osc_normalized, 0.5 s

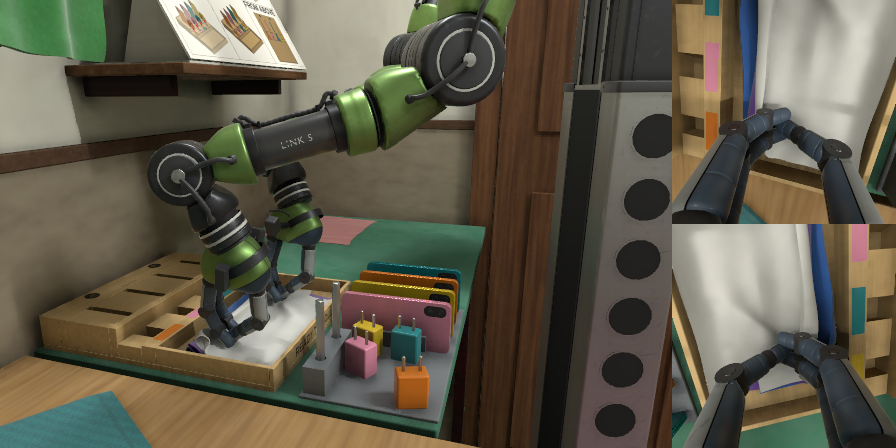R 431 138 32, 21 17 -96, 96 -25 17, 0, tips 0 -1 142, 12 1 145, -12 -1 145. L 463 287 32, 16 -25 -95, -97 16 -20, 0, tips 0 0 142, 12 -1 145, -12 0 145. Base. Camera 251 915 350, 11 -96 -25, -99 -11 -1

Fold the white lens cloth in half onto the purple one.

[0.066, -0.019, -0.013, 0.000, 0.000, 0.000, 1.00, 0.000, 0.000, 0.000, 0.000, 0.000, 0.000, 0.000, 0.000, 0.000, 0.066, -0.013, 0.000, 0.000, 0.000, 0.000, 1.00, 0.000, 0.000, 0.000, 0.000, 0.000, 0.000, 0.000, 0.000, 0.000, 0.000, 0.000, 0.000]
